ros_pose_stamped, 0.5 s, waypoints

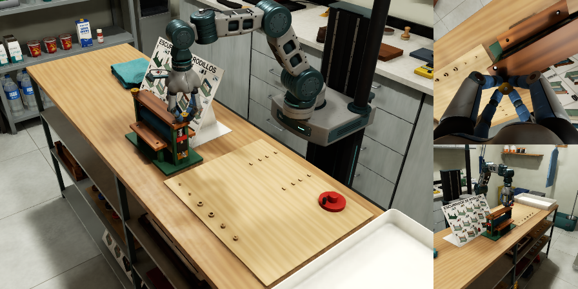R 608 -18 196, 0 0 -100, -96 -29 0, 22, tips 0 -21 157, 21 0 156, 0 20 157, -20 0 158. Base. Camera 1210 986 875, -48 -67 -56, -81 59 0
pose: {position: {x: 0.6077, y: -0.0183, z: 0.1961}, orientation: {x: 0.803, y: -0.596, z: -0.002, w: 0.001}}
gripper: {position: 0.0222}
thumb: {thumb_x: 0.0000, thumb_y: -0.0208, thumb_z: 0.1571}
index: {index_x: 0.0209, index_y: 0.0000, index_z: 0.1564}
middle: {middle_x: 0.0000, middle_y: 0.0204, middle_z: 0.1569}
ring: {ring_x: -0.0203, ring_y: 0.0000, ring_z: 0.1579}
base: {forward: 0.0000, left: 0.0000, turn_left: 0.000}

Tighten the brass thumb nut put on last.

pose: {position: {x: 0.6078, y: -0.0183, z: 0.1969}, orientation: {x: 0.788, y: -0.616, z: 0.003, w: 0.001}}
gripper: {position: 0.0077}
thumb: {thumb_x: 0.0000, thumb_y: -0.0128, thumb_z: 0.1541}
index: {index_x: 0.0119, index_y: 0.0000, index_z: 0.1524}
middle: {middle_x: -0.0020, middle_y: 0.0086, middle_z: 0.1521}
ring: {ring_x: -0.0064, ring_y: 0.0000, ring_z: 0.1509}
